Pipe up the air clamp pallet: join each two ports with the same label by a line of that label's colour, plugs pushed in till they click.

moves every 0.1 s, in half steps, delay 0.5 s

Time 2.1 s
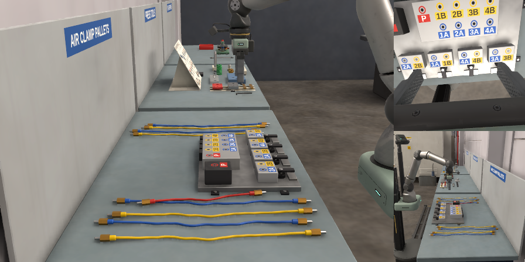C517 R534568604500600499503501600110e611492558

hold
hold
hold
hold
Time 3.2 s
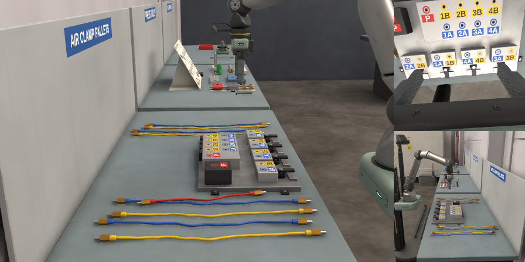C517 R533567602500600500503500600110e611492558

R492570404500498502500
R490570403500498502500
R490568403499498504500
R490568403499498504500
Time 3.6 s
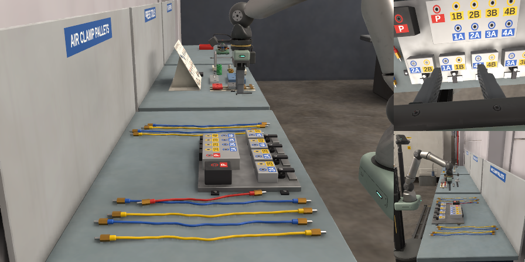C517 R533577590498600500501500600037e612491555

R490568403499498504500
R488572405499498506500
R487574408501498506500
R490576415500496508500
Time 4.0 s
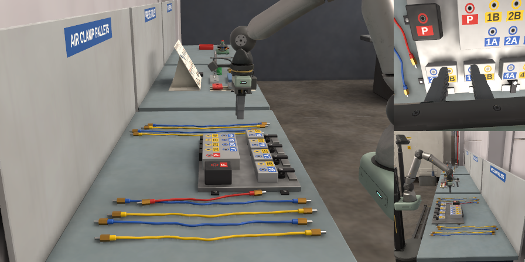C517 R531593569497600500499500600032e611491550

R491578426499494512500
R494568447499494514500
R495552468499494512500
R497528485
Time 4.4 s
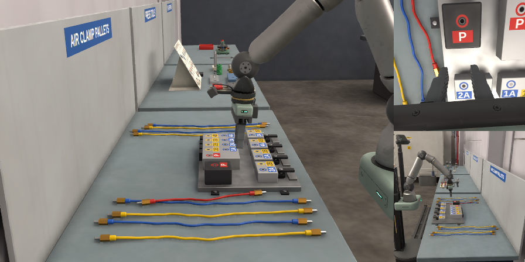C517 R529609547493600500497500600032e605494545

hold
hold
hold
R500526500498500500491
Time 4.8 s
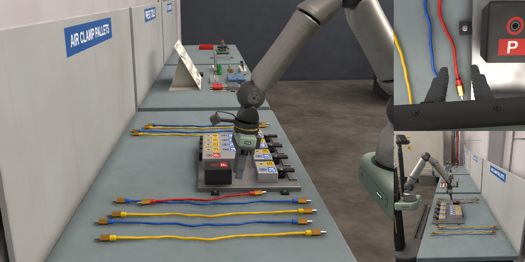C517 R527625533484599499493500600032e596498539

R502550500498500500490
R502554500
R502542500
R500524500
hold
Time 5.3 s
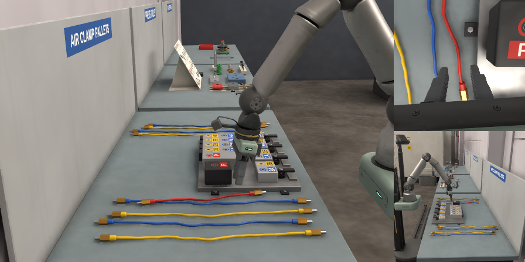C517 R527627532483599499493500600032e594500538

hold
R500500500500500500478
hold
hold
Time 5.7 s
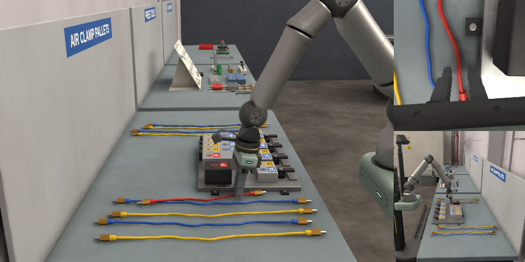C517 R527638532483599498493500600022e587505538

hold
hold
hold
R485478492
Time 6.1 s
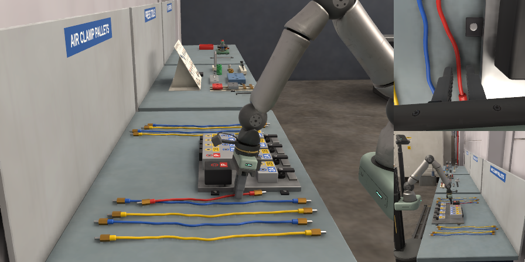C517 R527639532483599498493500600005e587505537

R471464485500500502500
R469488484
R472522487502500500527
R481524491
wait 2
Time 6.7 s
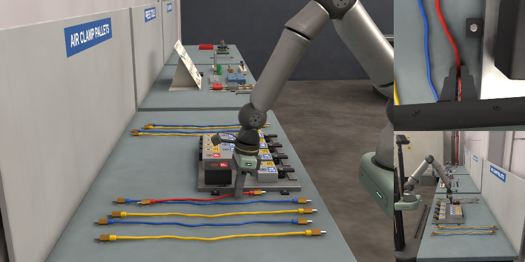C517 R525637531483599498493500600005e587505537

hold
hold
R500472500
R500444500499500496500
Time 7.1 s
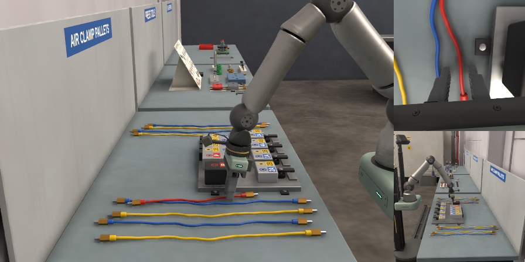C517 R520638528483598499492500600031e584507535

R506436501501498478500
R510444502504496456500
R524456504505496437500
R541470508507496430500
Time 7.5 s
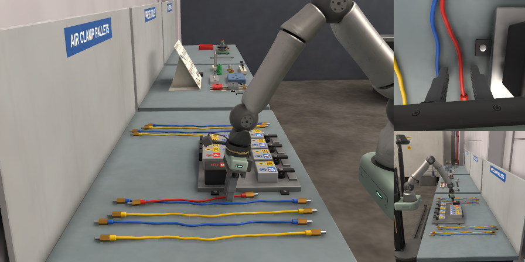C517 R520637528482598499492500600032e584507535

R545488509507494430500
R539502507508494434500
R525512506507496446500
R514514501505498460500
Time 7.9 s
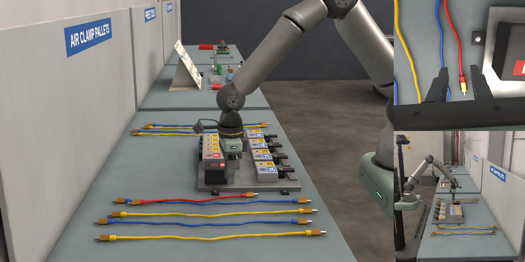C517 R522624529505600501491500600032e587505536

R506510501503500478500
R502504500
hold
hold
